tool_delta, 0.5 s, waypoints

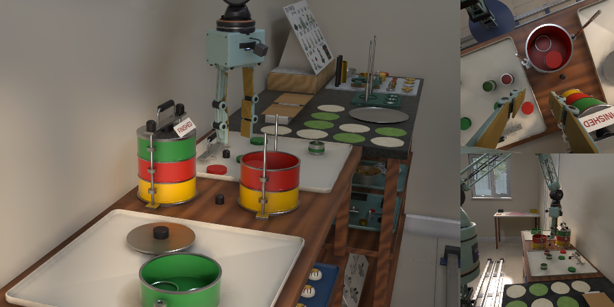R 18 428 1473, 1 100 -1, -73 0 -68, 67. Camera 573, 0 31 95, 100 -2 0

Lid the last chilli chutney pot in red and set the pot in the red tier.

R397468581499498563500
